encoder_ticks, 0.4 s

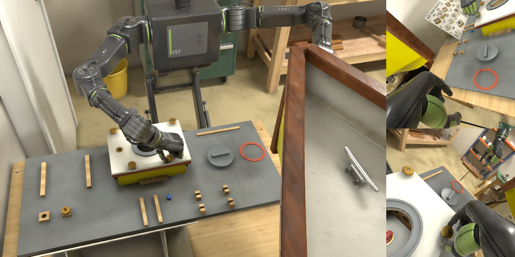R joints 88 36 -87 65 124 -80 -76, 541 -165 133, 0 1 -100, -20 98 1, 12, tips 15 27 125, 15 66 125, 7 43 74, -10 40 66, -22 39 60. L joints 114 68 -111 99 112 -55 -22, 498 296 190, 1 0 -100, -68 73 -1, 22, tips 15 -21 124, 15 -73 125, 7 -43 74, -10 -40 66, -21 -39 60. Torso joints 375. Base. Camera 1373 -308 1095, -69 18 -70, 25 97 1
3048,2460,1060,2787,3456,1134,1187,12,15,27,125,15,66,125,7,43,74,-10,40,66,-22,39,60,3350,2823,782,3171,3321,1426,1797,22,15,-21,124,15,-73,125,7,-43,74,-10,-40,66,-21,-39,60,375,0,0,2048

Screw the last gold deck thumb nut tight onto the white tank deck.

3074,2554,1011,2961,3380,1343,1497,0,16,33,123,16,60,124,6,43,72,-10,40,65,-21,39,58,3346,2823,785,3172,3319,1426,1798,22,15,-20,124,15,-73,125,7,-43,74,-10,-41,65,-21,-39,60,376,0,0,2048
